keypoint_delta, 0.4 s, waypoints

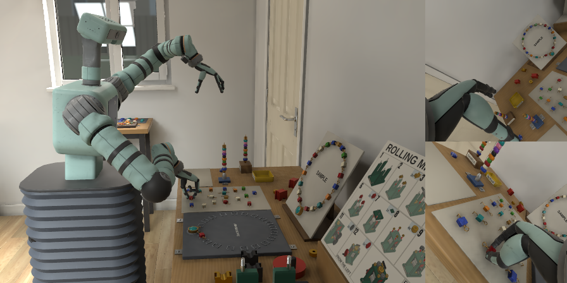R -90 553 1350, 0 100 0, 99 0 15, 1, tips 13 30 104, 14 51 105, 6 37 60. L -15 175 1525, 0 100 0, -100 0 -8, 81, tips 13 10 103, 18 -89 104, 3 -90 105. Base. Camera 567, 0 24 97, 100 1 0

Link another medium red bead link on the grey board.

R505471481502499504493499502t501508498i501492497m500500496 L500500500 B500500500
